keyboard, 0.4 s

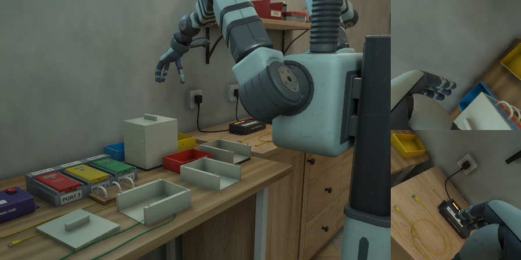R 415 114 1394, 0 100 0, -75 0 66, 81, tips 13 -10 103, 18 89 104, 3 90 105, -11 90 102. L -81 109 1231, 0 100 0, 75 0 -66, 81, tips 13 10 103, 18 -89 104, 3 -89 105, -11 -90 102. Base. Camera 399, 0 23 97, 100 0 0

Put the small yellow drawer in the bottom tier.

R> a34 f10 s1 x11 thumb 0 9 1 index 0 -10 1 middle 0 -10 0 ring 0 -10 0 L> w1
